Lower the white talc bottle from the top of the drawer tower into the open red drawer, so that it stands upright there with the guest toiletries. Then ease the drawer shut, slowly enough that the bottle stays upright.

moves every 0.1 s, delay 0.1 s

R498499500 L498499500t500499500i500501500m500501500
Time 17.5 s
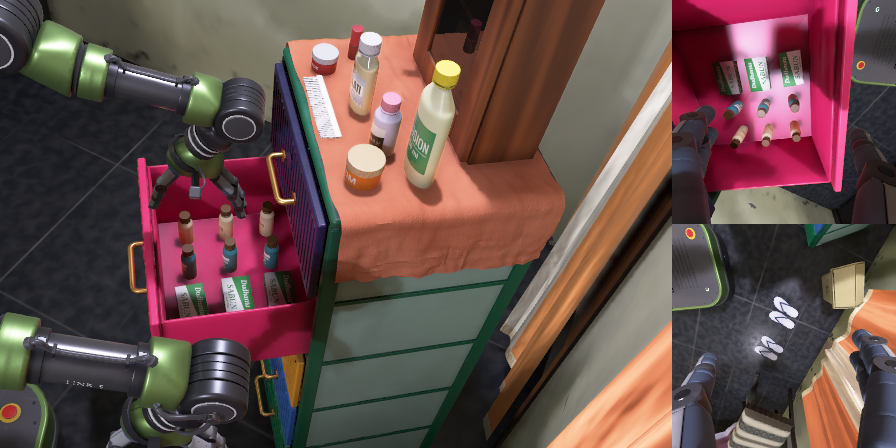C551 R469743340500600500600500503126t500425646i512574647m488574647e405656338 L466743451500600500400500497126t500575645i512426647m488426647e402656449

L499500499500498499500t500491500i500509500m500509500
L499501497500496498500t500488500i500512500m500512500
L500502493500491495500t500489500i500511500m500511500
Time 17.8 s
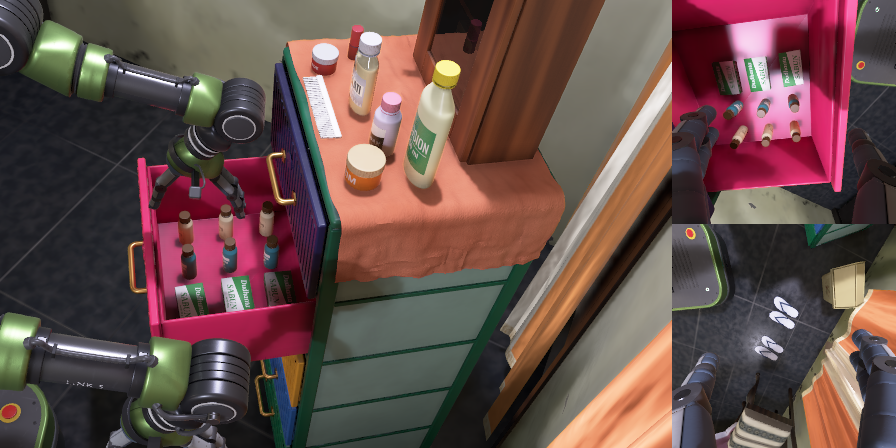C551 R469743340500600500600500503126t500425646i512574647m488574647e406656338 L466743450500600500400500496122t500570646i512431647m488431647e402657449

L501503489499486492500t500489500i500511500m500511500
R498498500 L502500486499482490500t500489500i500511500m500511500
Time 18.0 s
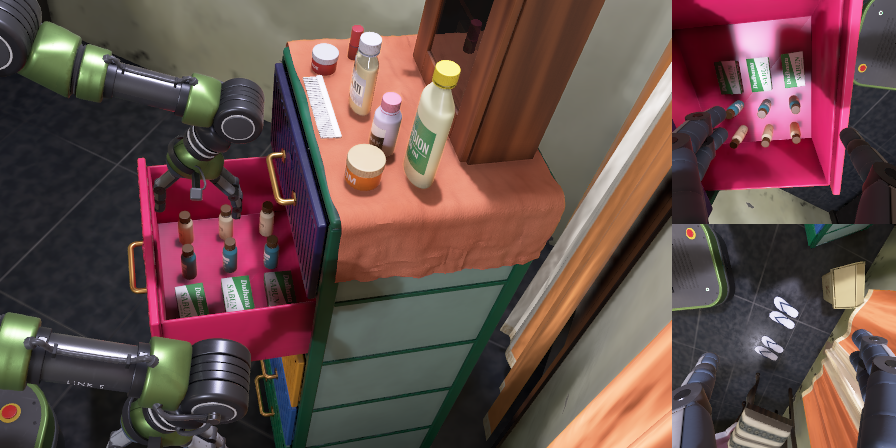C551 R469743340500600500600500503126t500425646i512574647m488574647e406656338 L466744449503600500400503491107t500563646i512438647m488438647e399659448

L502495485498480489500t500489500i500511500m500511500
L502488485498479488500t500499500i500500499m500500499
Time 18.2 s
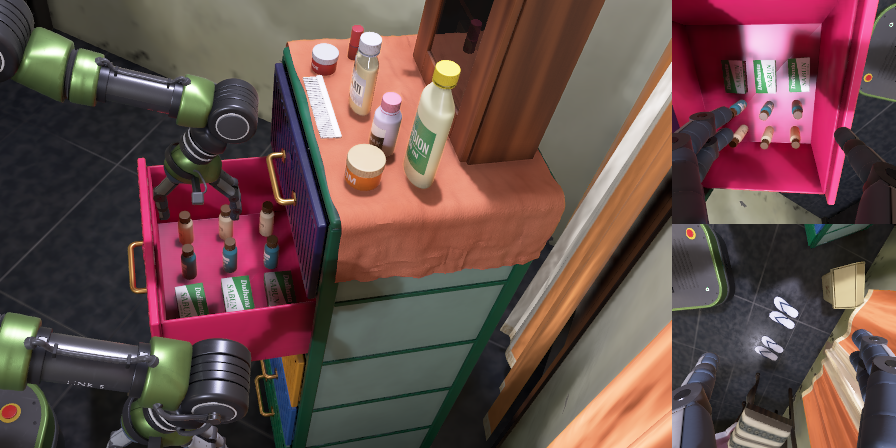C551 R469743340500600500600500503126t500425646i512574647m488574647e406656338 L467744447509600500402508481094t500556646i512445647m488445647e395663448

L502482486498478488500t500492500i500506500m500506500
L504474488498478488500t500497500i500504500m500504500
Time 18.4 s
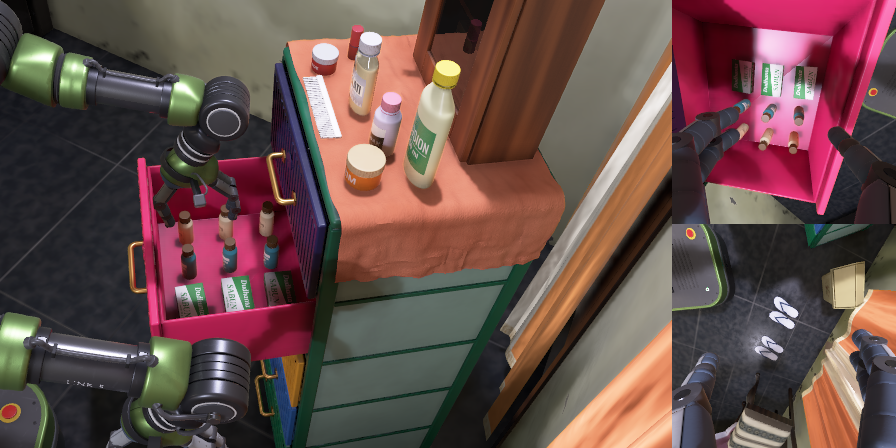C551 R469743340500600500600500503126t500425646i512574647m488574647e406656338 L468742445515599501406515469089t500554646i512447647m488447647e390667448

L507467490497477489500
L510460492497477490500t500495500i500505500m500505500
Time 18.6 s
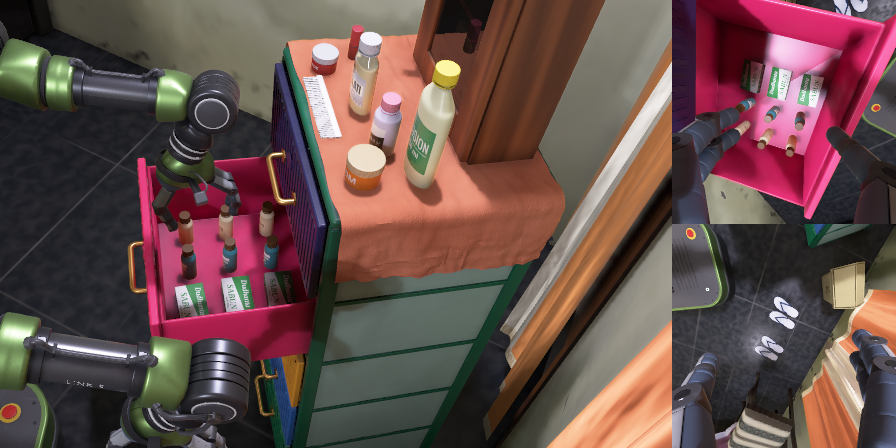C551 R469743340500600500600500503126t500425646i512574647m488574647e406656338 L469738443522598502412520457082t500550646i512451647m488451647e385670447

L514454494496477491500t500485499i500511500m500511500
L518450496496477491500t500496500i500503500m500503500
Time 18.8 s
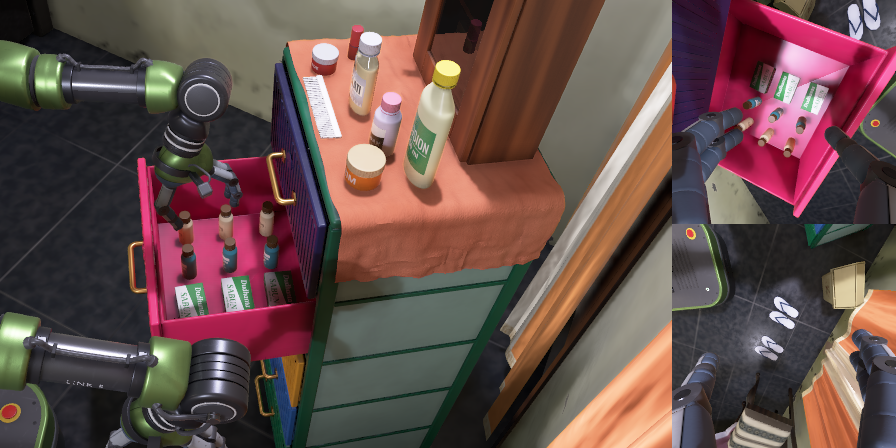C551 R469743340500600500600500503126t500425646i512574647m488574647e406656338 L471731441527596503420524446077t500548646i512453647m488453647e383671447

L523447498496477491500t500504500i500497500m500497500
L527445500495477492500
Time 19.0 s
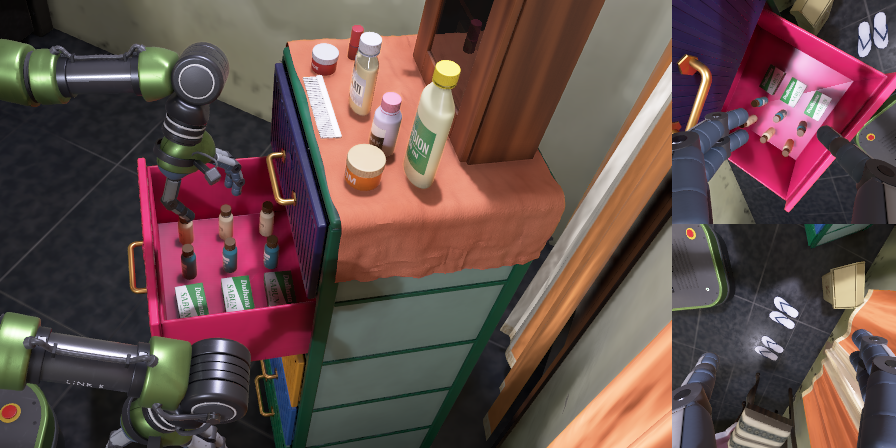C551 R469743340500600500600500503126t500425646i512574647m488574647e406656338 L474723441531595505429527435067t500542646i512457647m488457647e383671448

L531444502495477492500
L535444504494477492500
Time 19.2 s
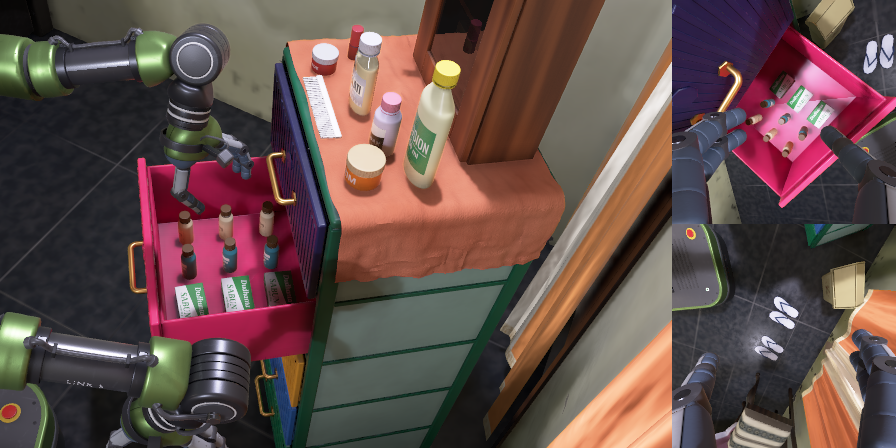C551 R469743340500600500600500503126t500425646i512574647m488574647e406656338 L479714441534594507439528426077t500548646i512453647m488453647e385669448

L537445505494478492500
L540447506494478492500
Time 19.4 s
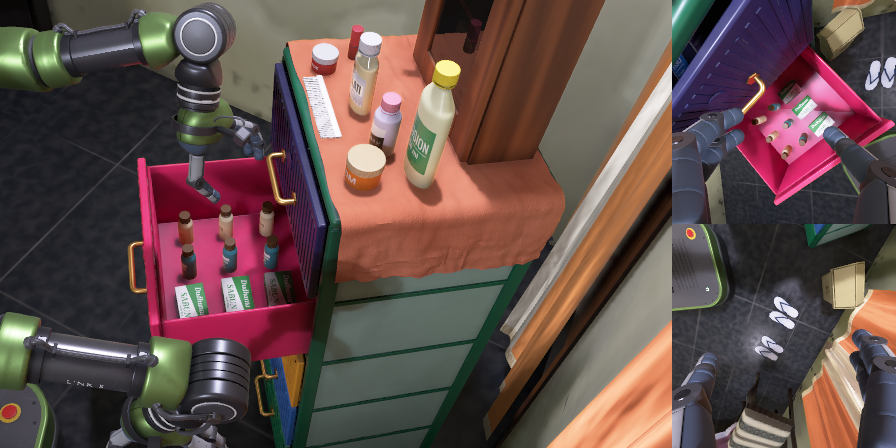C551 R469743340500600500600500503126t500425646i512574647m488574647e406656338 L485705441537592509450528418079t500549646i512452647m488452647e389667448

L542448507494478493500
L545450507493478493500
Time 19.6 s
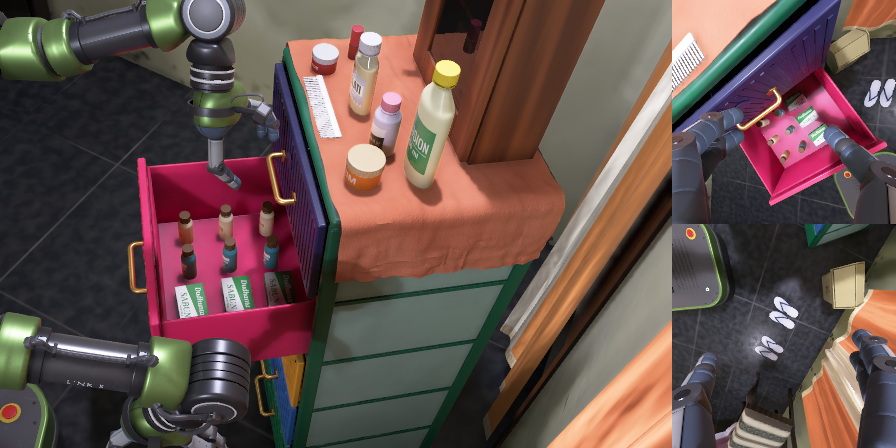C551 R469743340500600500600500503126t500425646i512574647m488574647e406656338 L492697442540591510462527411079t500549646i512452647m488452647e394664449

L547452508493478492500
L549456509494478492500
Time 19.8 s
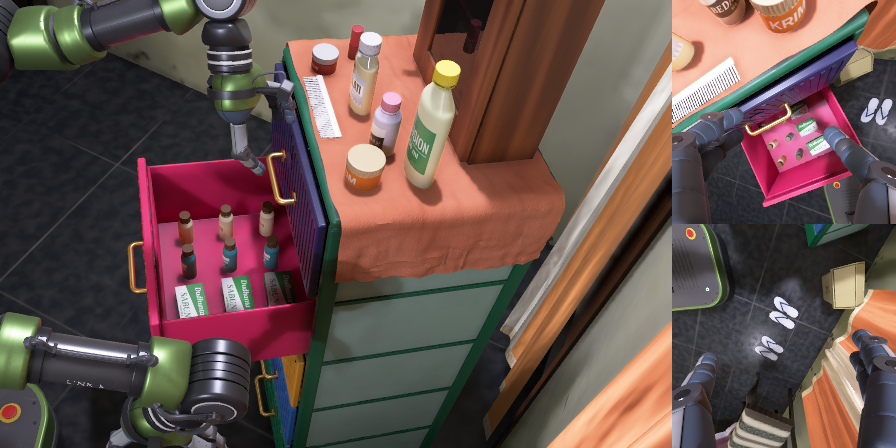C551 R469743340500600500600500503126t500425646i512574647m488574647e406656338 L499689443542590512474524406079t500549646i512452647m488452647e399659450

L550460510494478492500
L551465511494478492500
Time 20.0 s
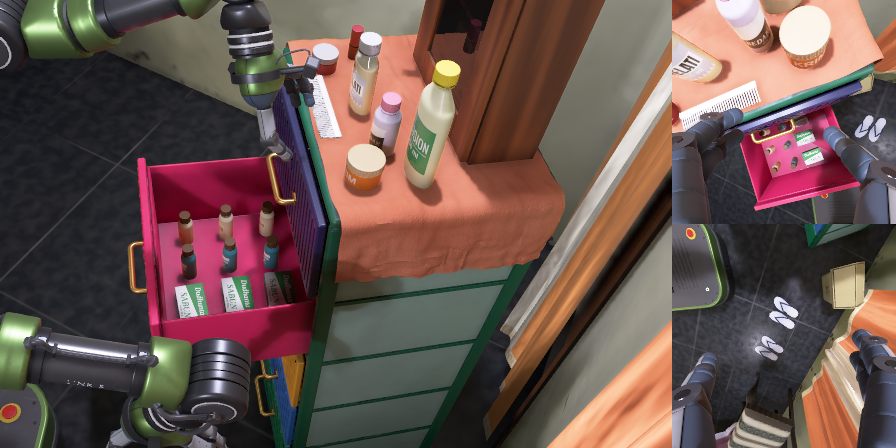C551 R469743340500600500600500503126t500425646i512574647m488574647e406656338 L508682445544589514487522403079t500549646i512452647m488452647e404654450

L552470512494478491500
L550476513495478491500
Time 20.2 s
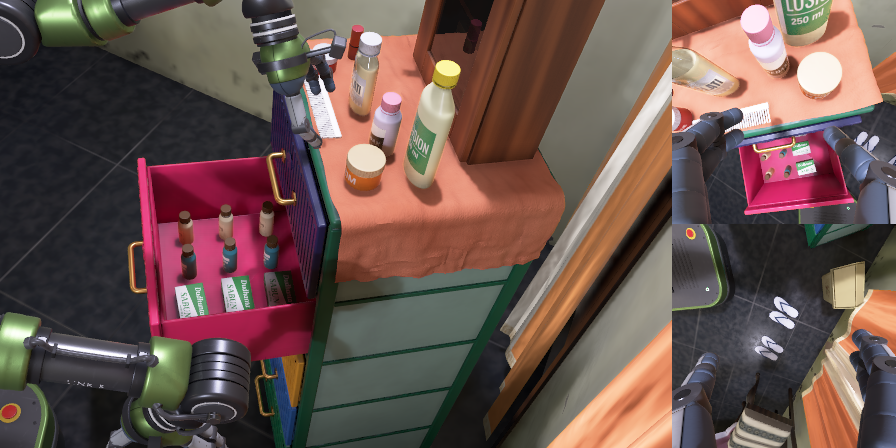C551 R469743340500600500600500503126t500425646i512574647m488574647e406656338 L516677447545588517500518402079t500549646i512452647m488452647e409648450

L547482513496480492500
L538488511497484493500
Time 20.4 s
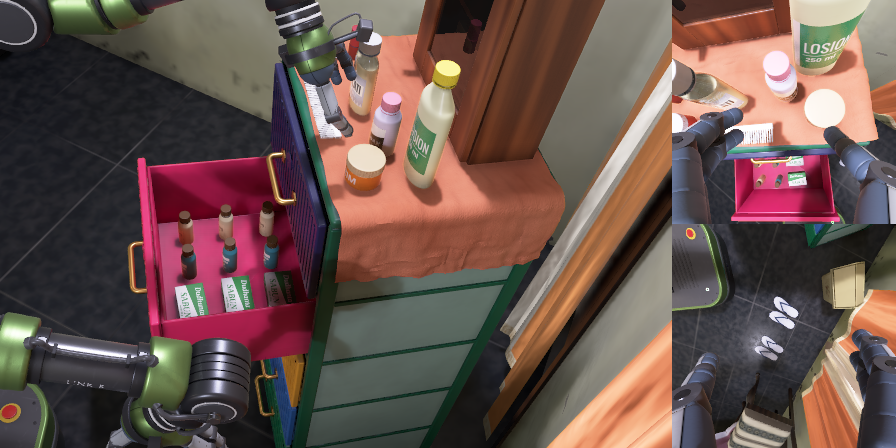C551 R469743340500600500600500503126t500425646i512574647m488574647e405656338 L525673449547586520513515402079t500549646i512452647m488452647e413643451

L527492509498489495500
L515496505499493496500
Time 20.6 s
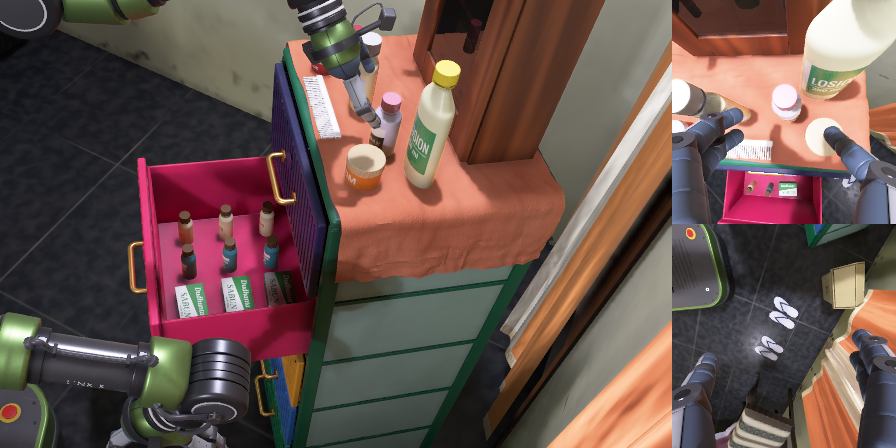C551 R469743340500600500600500503126t500425646i512574647m488574647e405656338 L532671451548585522523513403079t500549646i512452647m488452647e416638451

L506497503
L501498501
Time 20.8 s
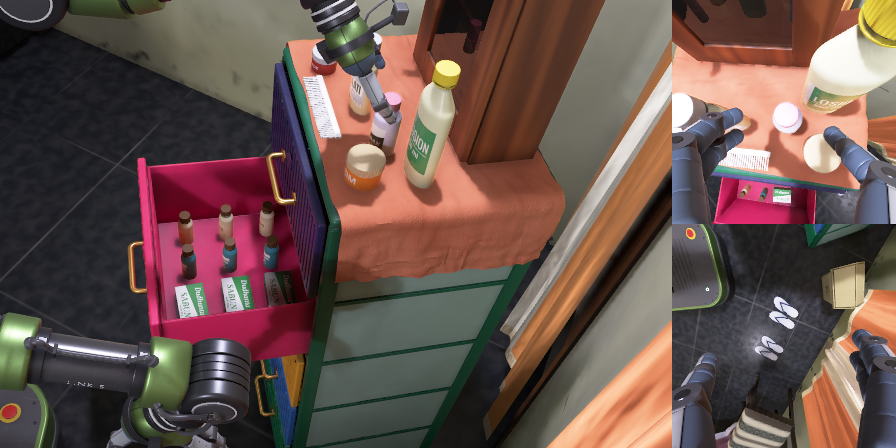C551 R469743340500600500600500503126t500425646i512574647m488574647e405656338 L534671451548584524527512404079t500549646i512452647m488452647e417637451

hold
hold
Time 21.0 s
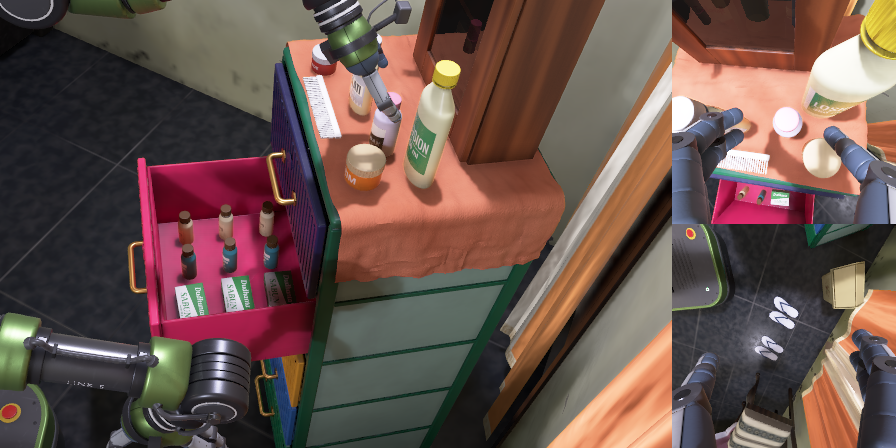C551 R469743340500600500600500503126t500425646i512574647m488574647e405656338 L535670452549584524527511405079t500549646i512452647m488452647e417637451

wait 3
L497499500
hold
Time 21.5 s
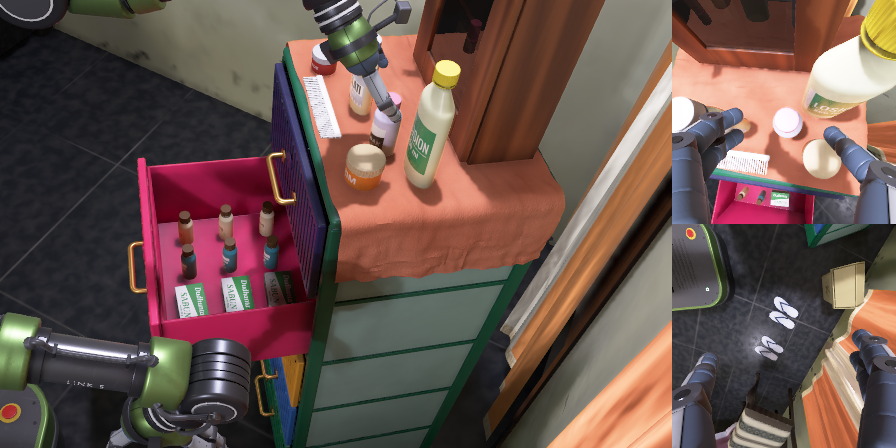C551 R469743340500600500600500503126t500425646i512574647m488574647e405656338 L535670452549584524527511404079t500549646i512452647m488452647e417637451

hold
hold
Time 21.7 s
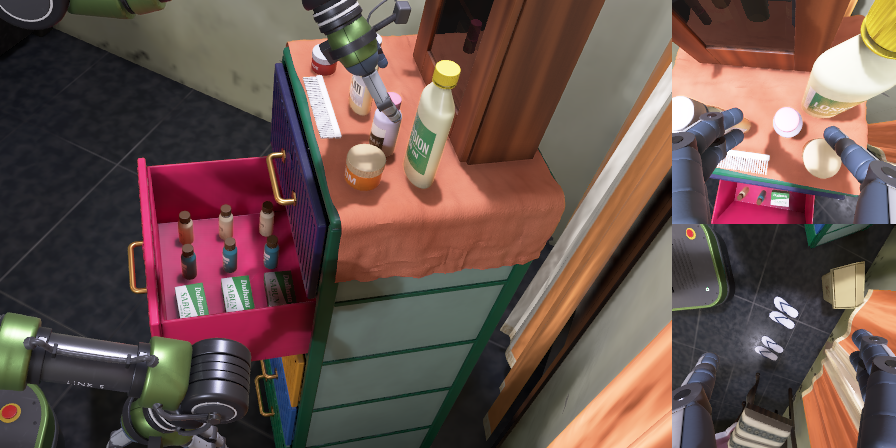C551 R469743340500600500600500503126t500425646i512574647m488574647e405656338 L535670452549584524527511404079t500549646i512452647m488452647e417638451

Li500501500m500501500
L499503500t500492500i500509500m500509500
L500508500t500489500i500512500m500512500
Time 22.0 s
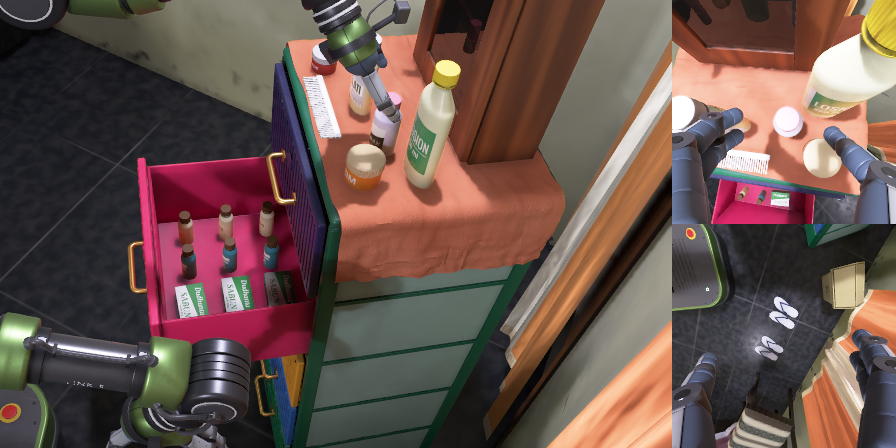C551 R469743340500600500600500503126t500425646i512574647m488574647e405656338 L535670452549584524527511404079t500549646i512453647m488453647e417638451

L503515500t500489500i500512500m500512500
L504521500501500501500t500498500i500502500m500502500
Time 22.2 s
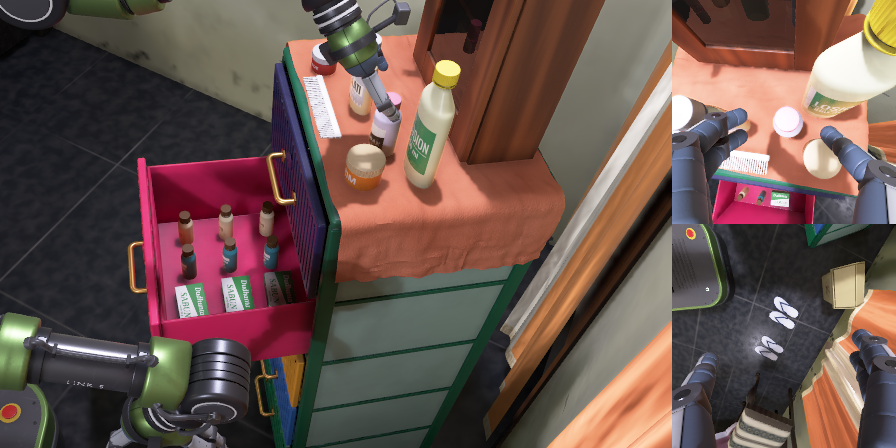C551 R469743340500600500600500503126t500425646i512574647m488574647e405656338 L535672452549584524527511405063t500541646i512461647m488461647e417637451

L505524500t500490498i500508499m500508499
L504524500t500498500i500502500m500502500
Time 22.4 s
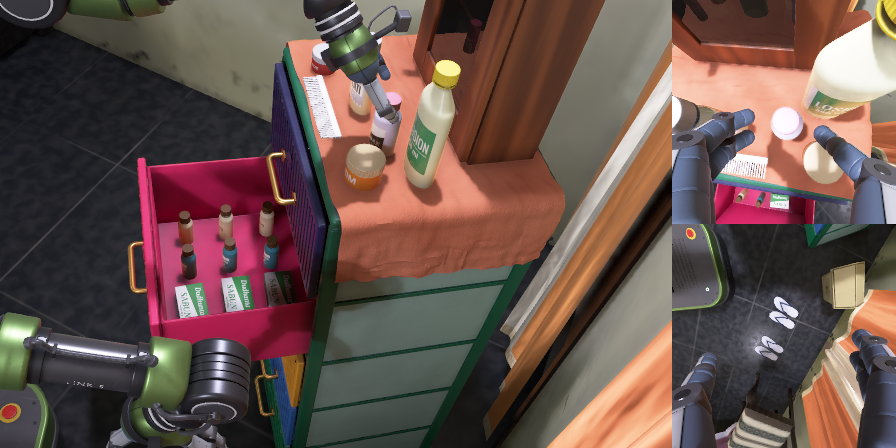C551 R469743340500600500600500503126t500425646i512574647m488574647e405656338 L536676452549584524527512405058t500539646i512463647m488463647e418636451

L503521500500500500500t500488498i500509499m500509499
L502517501t500500501i500501500m500501500
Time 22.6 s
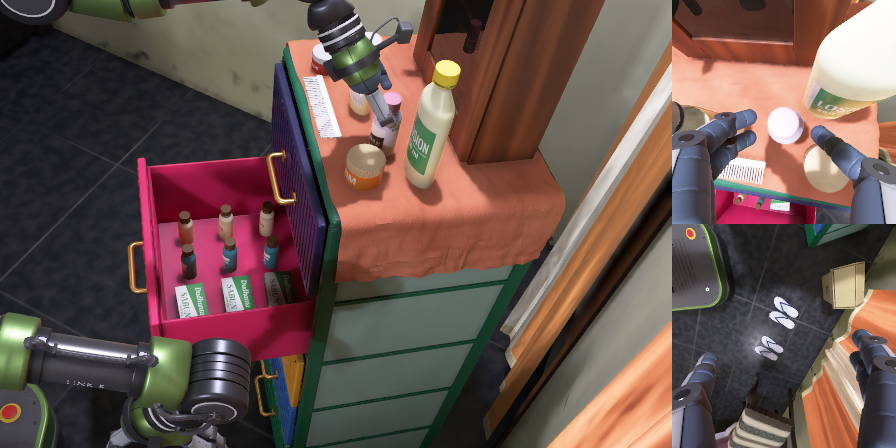C551 R469743340500600500600500503126t500425646i512574647m488574647e405656338 L537680452548584525527513405051t500534645i512467646m488467646e418635451

L501513501
L499510501t500504501
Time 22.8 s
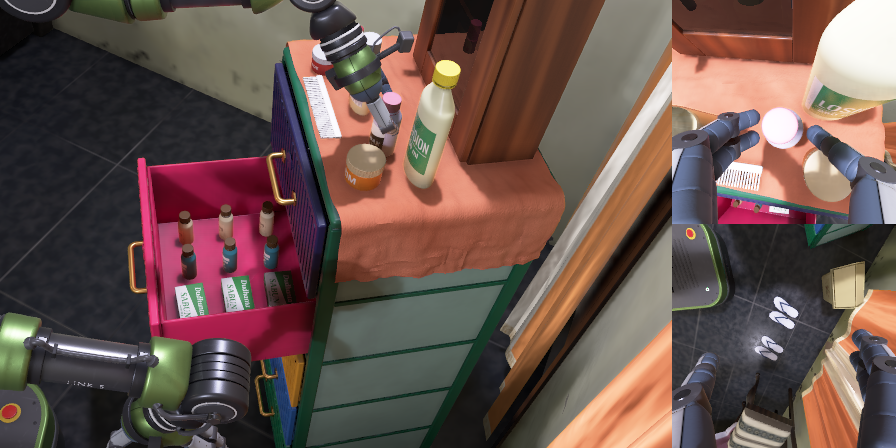C551 R469743340500600500600500503126t500425646i512574647m488574647e405656338 L538683452548584525527512405045t500531645i512469646m488469646e419634451

L498506500
L498502500
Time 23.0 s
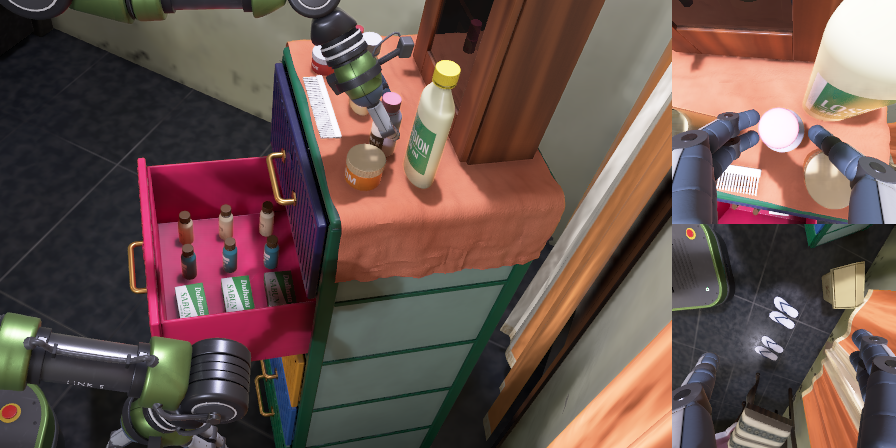C551 R469743340500600500600500503126t500425646i512574647m488574647e405656338 L538685452548584525527512405049t500534646i512468646m488468646e419633451

hold
hold
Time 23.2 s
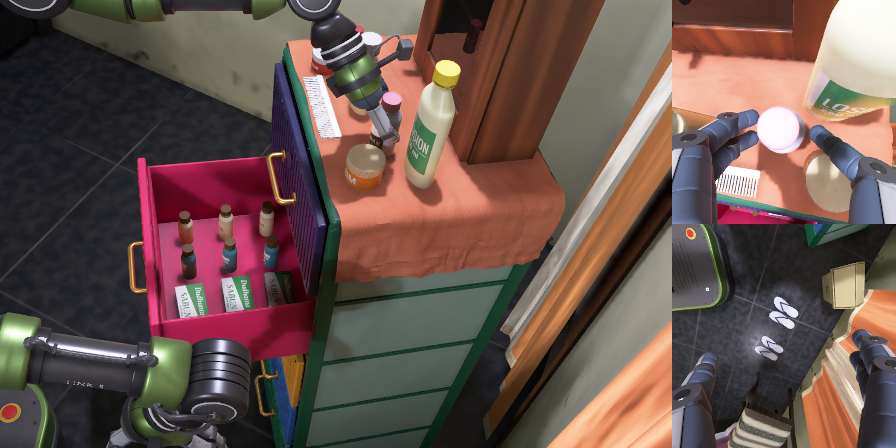C551 R469743340500600500600500503126t500425646i512574647m488574647e405656338 L538685452548584525527512405049t500534646i512468646m488468646e419633451

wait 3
L497498500
hold
L497498500
hold
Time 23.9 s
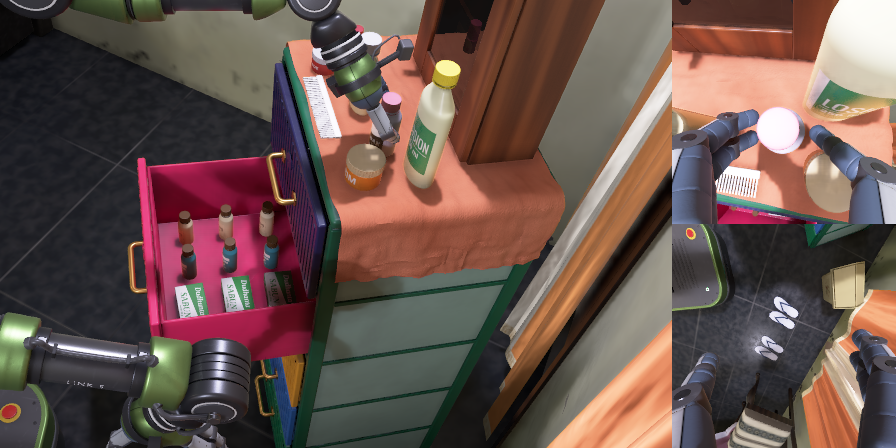C551 R469743340500600500600500503126t500425646i512574647m488574647e405656338 L538685452548584525527512405049t500534646i512468646m488468646e419633451

hold
Lt500494499i500505500m500505500
hold
Lt500495500
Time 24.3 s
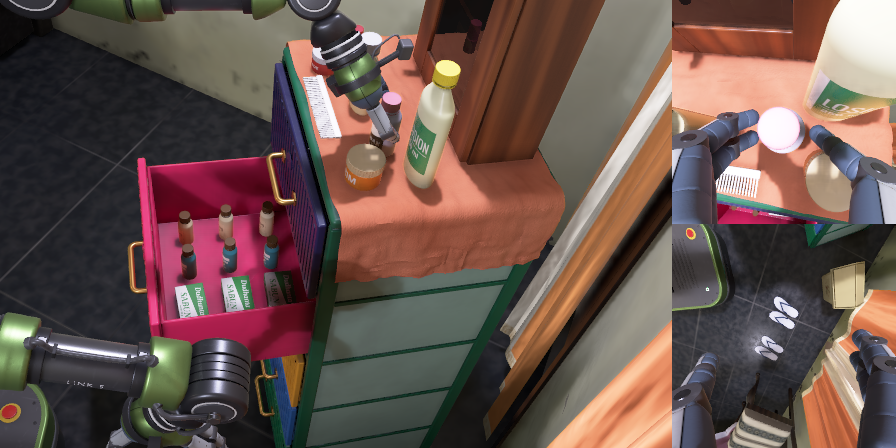C551 R469743340500600500600500503126t500425646i512574647m488574647e405656338 L538685452548584525527512405045t500532645i512470646m488470646e419633451

Lt500496500i500504500m500504500
Lt500496500i500504500m500504500
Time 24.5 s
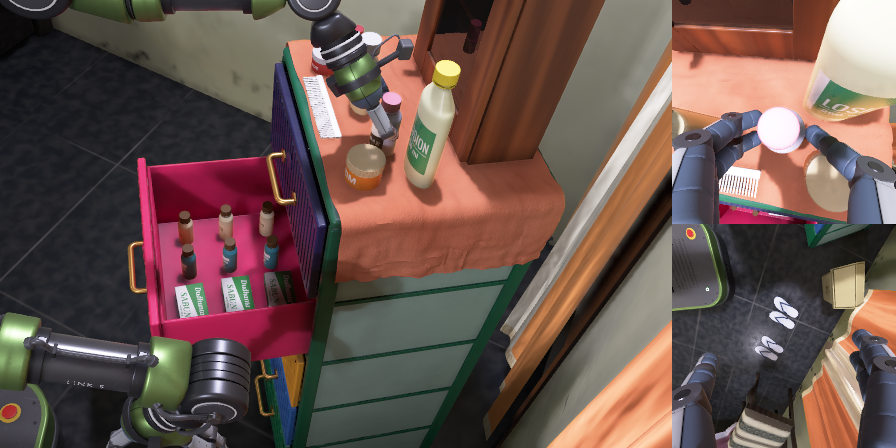C551 R469743340500600500600500503126t500425646i512574647m488574647e405656338 L538685452548584525527512405038t500528645i512473646m488473646e419633451

Lt500498500i500504500m500504500
Lt500501500i500499500m500501500
Lt500495499i500503499m500503499
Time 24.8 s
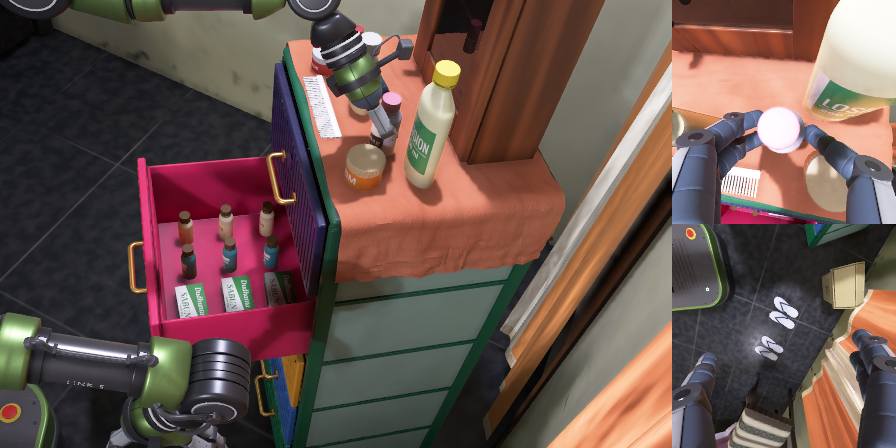C551 R469743340500600500600500503126t500425646i512574647m488574647e405656338 L538685452548584525527512405037t500528646i512473647m488474646e419633451

Lt500489497i500507498m500506498
Lt500485496i500510498m500509498
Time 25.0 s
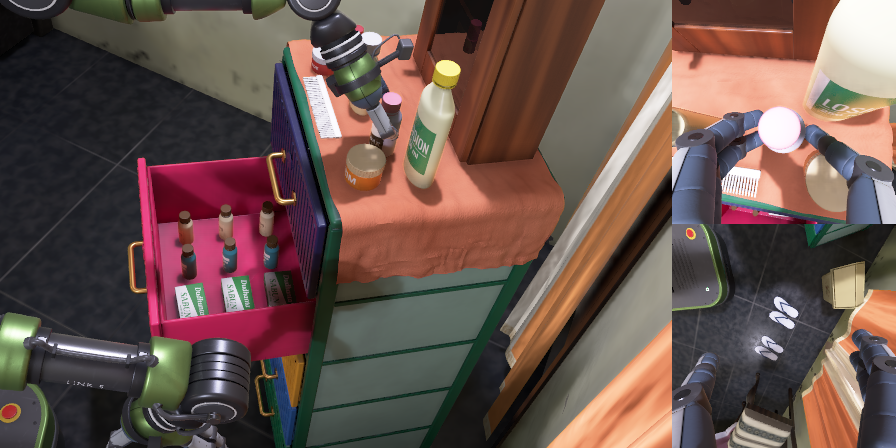C551 R469743340500600500600500503126t500425646i512574647m488574647e405656338 L538685452548584525527512405036t500528645i512473646m488475646e419633451

L497495500t500487496i500510498
L497489500i500511498m500510498
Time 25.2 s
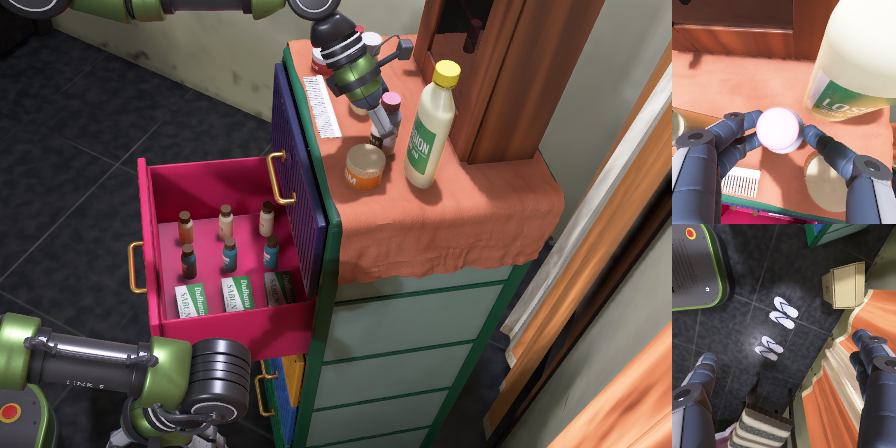C551 R469743340500600500600500503126t500425646i512574647m488574647e405656338 L538685452548584525527512405034t500526645i512474646m488475646e419633451

L494479502
L490467504i500511497
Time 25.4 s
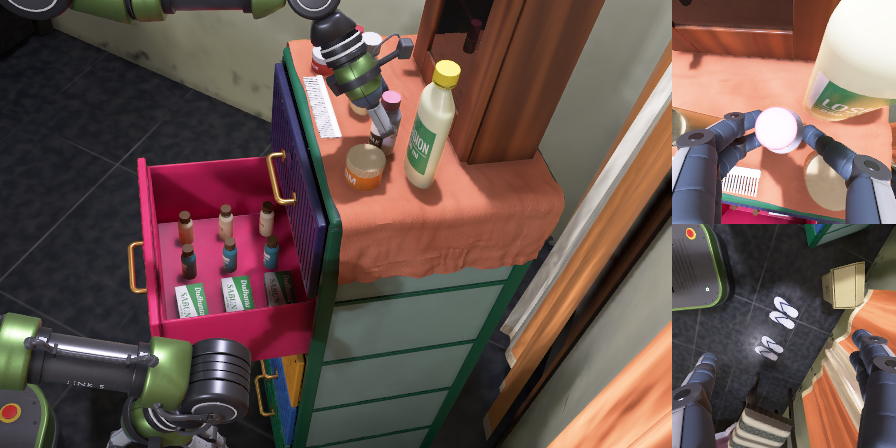C551 R470743340500600500600500503126t500425646i512574647m488574647e405656338 L538683452548584525527512405034t500525645i512474647m488475646e419634451

L483457506500502500500
L476451507500504500500
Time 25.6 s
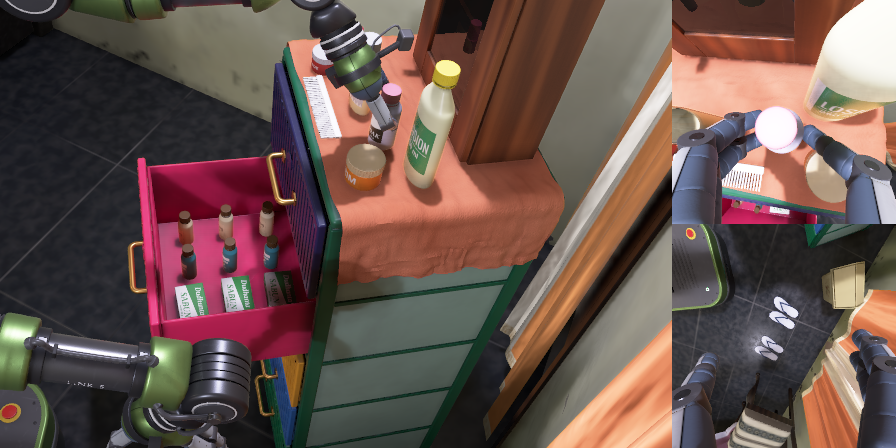C551 R470743340500600500600500503126t500425646i512574647m488574647e405656338 L537678453548584525527512405034t500525645i512474647m488475646e417636451

L467457504500507500500
L457470497500511500500
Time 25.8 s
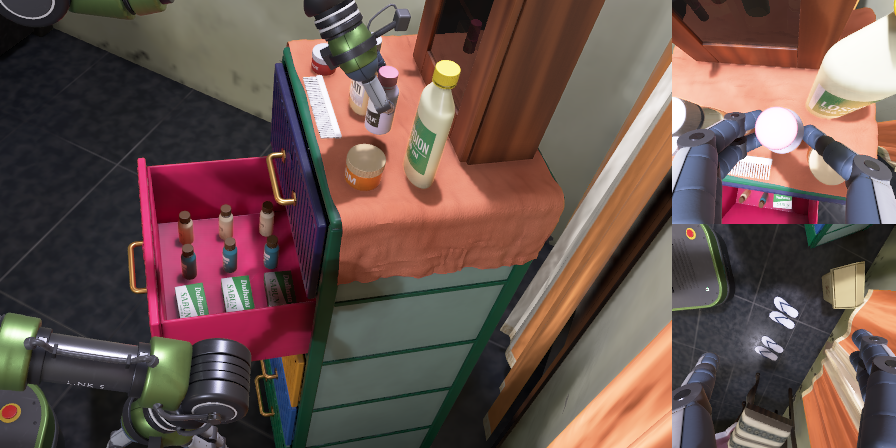C551 R469743340500600500600500503126t500425646i512574647m488574647e405656338 L533670454549584523525512404034t500525645i512474646m488475646e415640452

L449489489500515500500
L445507482500519500500
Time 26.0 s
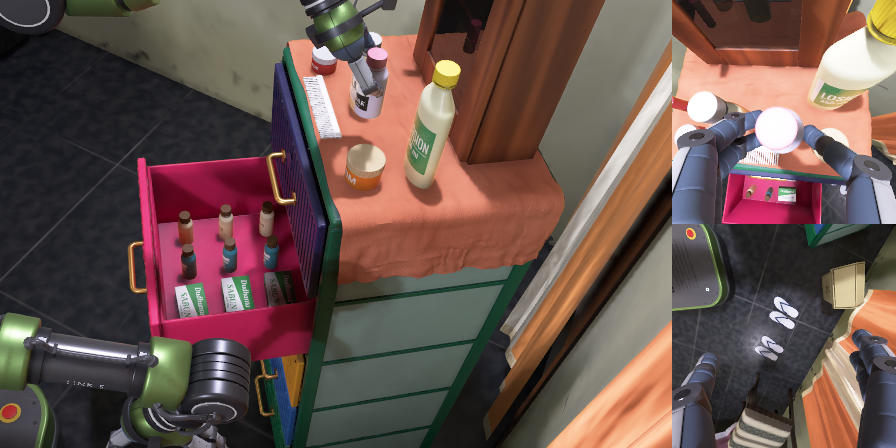C551 R469743340500600500600500503126t500425646i512574647m488574647e405656338 L526666454551584520519512403034t500525645i512474646m488475646e411646453

L445521478500521501500
L446531475500522501500
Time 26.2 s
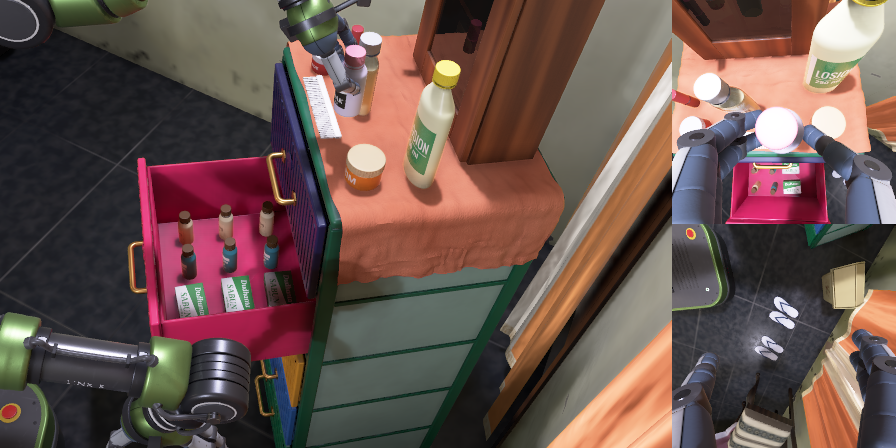C551 R469743340500600500600500503126t500425646i512574647m488574647e405656338 L518667451553584515508512401034t500526645i512474646m488475646e405653453

L450538475500522501500
L454543475500521500500
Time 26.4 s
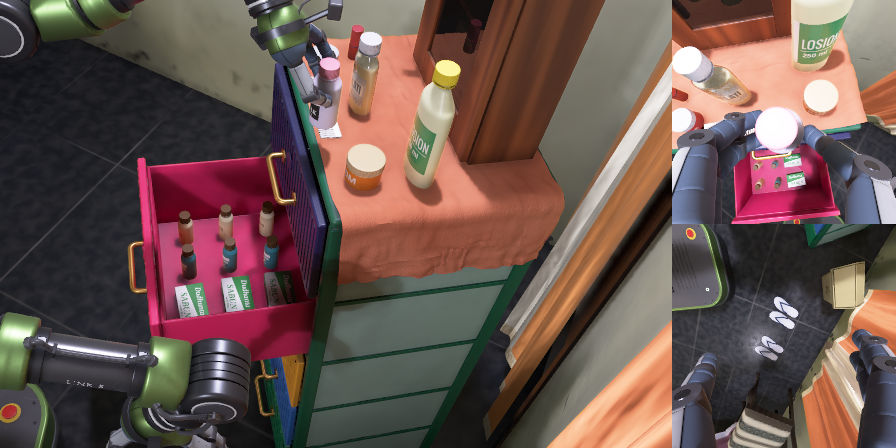C551 R469743340500600500600500503126t500425646i512574647m488574647e406656338 L509672447554584508496512401034t500526645i512474646m488475646e399659452

L458548476500521500500
L463551476500521500500
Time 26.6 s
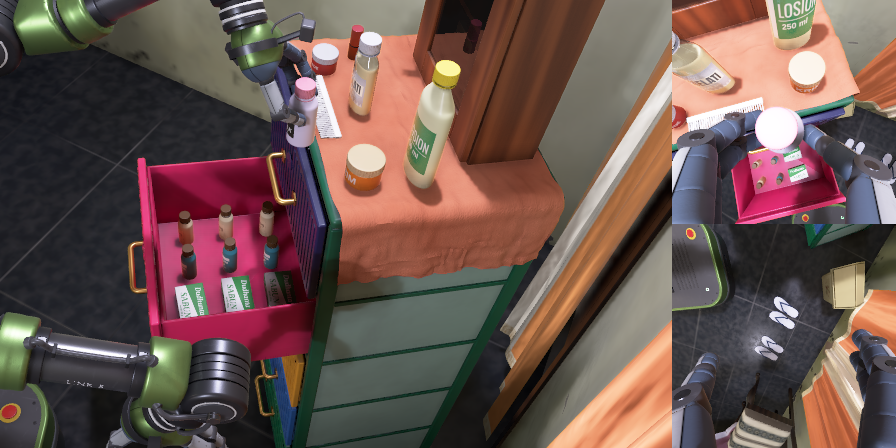C551 R469743340500600500600500503126t500425646i512574647m488574647e406656338 L502679443555584502485513402034t500526645i512474646m488475646e393664452

L467554478500520501500
L472557479499520501500
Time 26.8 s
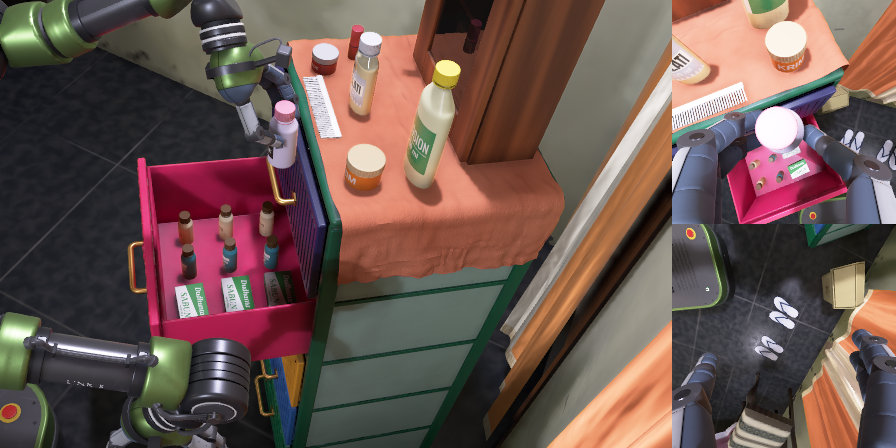C551 R469743340500600500600500503126t500425646i512574647m488574647e406656338 L496688439555584496473513404034t500526645i512474646m488475646e388668451

L475559481499519501500
L478560482499518500500
